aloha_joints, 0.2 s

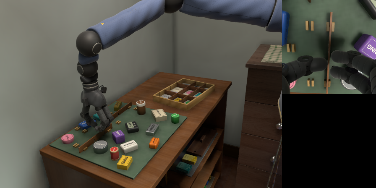R joints 103 1 -113 73 -72 18 -6, 850 141 59, 0 0 -100, -98 19 0, 5, tips 0 -14 159, 15 12 160, -15 13 160. Torso joints 586. Camera 322 902 597, 36 -84 -40, -93 -36 -7
[1.792, 0.019, -1.969, 1.277, -1.258, 0.322, -0.112, 0.03, 0.000, -0.014, 0.159, 0.015, 0.012, 0.160, -0.015, 0.013, 0.160, 0.586]

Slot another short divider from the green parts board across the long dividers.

[1.780, 0.019, -1.973, 1.275, -1.251, 0.312, -0.113, 0.03, 0.000, -0.014, 0.159, 0.015, 0.013, 0.160, -0.015, 0.013, 0.160, 0.586]
